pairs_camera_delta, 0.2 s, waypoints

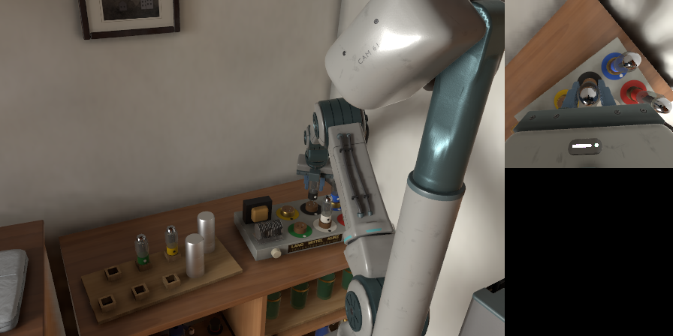R 195 56 1514, 4 64 77, 98 12 -16, 35. Base. Camera 921, 3 -87 -50

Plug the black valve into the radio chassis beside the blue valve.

position x=+0 y=+7 z=+4 rotation rx=+0.1 ry=+0.0 rz=+0.0 grip=-35 | base forward=+0 left=+0 turn_left=+0.0
